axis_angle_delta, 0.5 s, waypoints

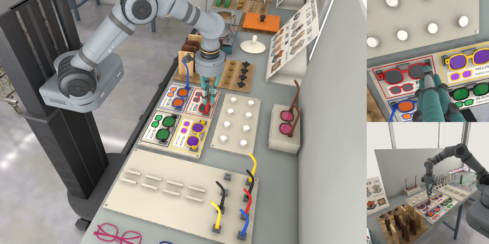R 526 118 86, 4 0 -100, 50 -86 1, 16. Camera 657 -666 768, -20 67 -72, 96 28 0

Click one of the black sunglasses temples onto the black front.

position: 0.6 -2.1 9.1; rotation: -0.91 0.41 -0.03 0.6
